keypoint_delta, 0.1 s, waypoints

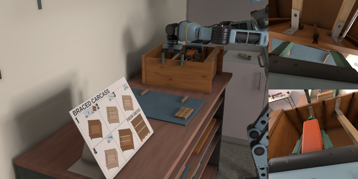R 361 576 2068, -38 39 -84, -91 -1 41, 42. L 222 574 1918, -1 100 0, 91 1 -40, 110. Base. Camera 750, -1 36 93, 100 2 0

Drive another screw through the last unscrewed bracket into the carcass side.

R499499498490500504509500496 L501499501505500501496500504 B500500500
